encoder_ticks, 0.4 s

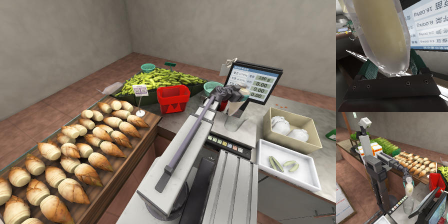R joints 95 52 53 -66 -38 76, -106 -637 435, -63 -74 -25, 74 -66 9, 75. Torso joints 911. Base. Head -62 46. Camera -7 98 893, 33 -62 -71, -88 -47 0
3125,52,53,1293,1613,2917,75,911,0,0,2048,1340,2567

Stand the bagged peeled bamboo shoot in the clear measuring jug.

3176,66,67,1164,1685,3013,69,911,0,0,2048,1341,2566
